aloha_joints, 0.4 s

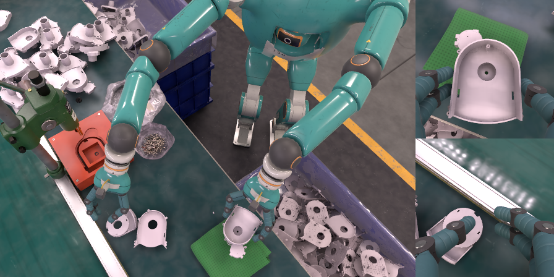R joints 91 59 -31 50 -132 64 -79, 793 -479 55, 61 -21 -77, -13 -98 16, 23, tips 0 -20 145, 12 19 147, -12 20 147. L joints 130 13 -100 29 -75 49 -71, 765 -116 68, 51 -27 -81, -45 -89 1, 78, tips 0 50 146, 12 -45 147, -12 -46 147. Torso joints 317. Camera 1014 -186 958, -48 -6 -88, -14 99 2
[2.269, 0.228, -1.749, 0.507, -1.314, 0.854, -1.235, 0.62, 0.000, 0.050, 0.146, 0.012, -0.045, 0.147, -0.012, -0.046, 0.147, 1.580, 1.038, -0.545, 0.880, -2.308, 1.120, -1.383, 0.18, 0.000, -0.020, 0.145, 0.012, 0.019, 0.147, -0.012, 0.020, 0.147, 0.317]

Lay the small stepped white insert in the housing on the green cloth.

[2.287, 0.235, -1.743, 0.511, -1.310, 0.871, -1.237, 0.70, 0.000, 0.053, 0.146, 0.012, -0.052, 0.147, -0.012, -0.052, 0.147, 1.580, 1.039, -0.545, 0.881, -2.308, 1.120, -1.383, 0.18, 0.000, -0.020, 0.145, 0.012, 0.020, 0.147, -0.012, 0.020, 0.146, 0.317]
